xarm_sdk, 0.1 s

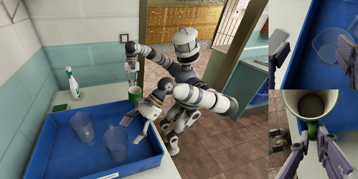R 469 74 233, 5 34 -94, 99 -15 0, 14. L 567 403 244, 67 18 -72, 26 -97 0, 84. Camera 634 703 675, -22 -78 -59, -96 27 0
right.set_servo_cartesian([468.6, 74.2, 232.6, -179.9, -19.8, 81.6])
right.set_gripper_position(97)
left.set_servo_cartesian([566.5, 402.5, 243.8, -179.9, -44.2, 15.1])
left.set_gripper_position(596)

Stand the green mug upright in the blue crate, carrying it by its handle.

right.set_servo_cartesian([479.9, 102.0, 209.6, -179.7, -20.3, 71.0])
right.set_gripper_position(0)
left.set_servo_cartesian([566.4, 402.5, 243.9, -179.9, -44.2, 15.1])
